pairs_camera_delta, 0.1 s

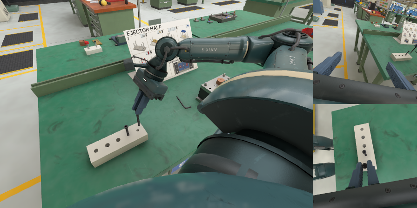R -63 16 471, -44 81 39, -56 -59 58, 12. L -450 298 34, -19 -43 88, 98 -14 14, 110. Base. Head -46 45. Camera 499, 0 -71 -71

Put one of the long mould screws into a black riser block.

R: position x=+27 y=-29 z=-4 rotation rx=-0.5 ry=+4.6 rz=+4.6 grip=-12 | L: position x=+0 y=+0 z=+0 | base forward=+0 left=+0 turn_left=+0.0
